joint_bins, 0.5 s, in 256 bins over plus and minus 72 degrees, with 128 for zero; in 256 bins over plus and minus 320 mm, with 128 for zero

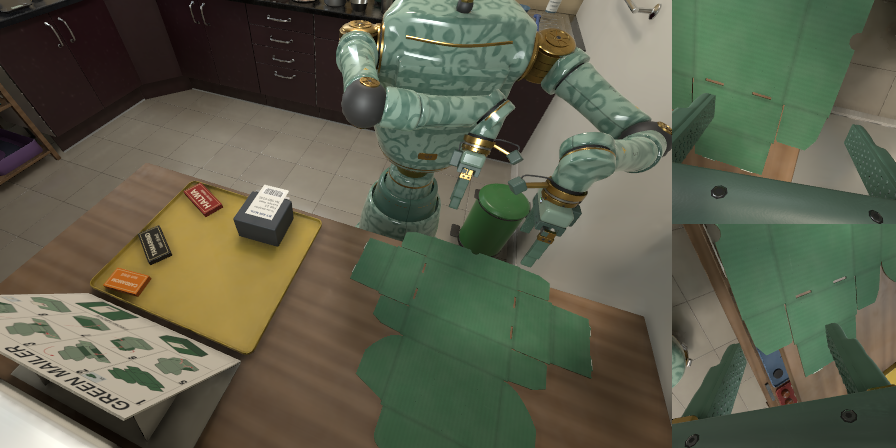R joints 103 1 -97 111 113 -126 84, 419 22 151, 46 -18 -87, 82 -30 49, 68. L joints 83 37 -67 102 112 -118 -10, 538 160 152, 18 -7 -98, -92 33 -19, 110. Torso joints 280. Base. Camera 980 -232 702, -64 -4 -77, -8 100 2

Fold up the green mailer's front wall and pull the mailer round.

109 116 102 118 97 126 143 41 111 114 120 111 113 135 122 255 128 128 128 128
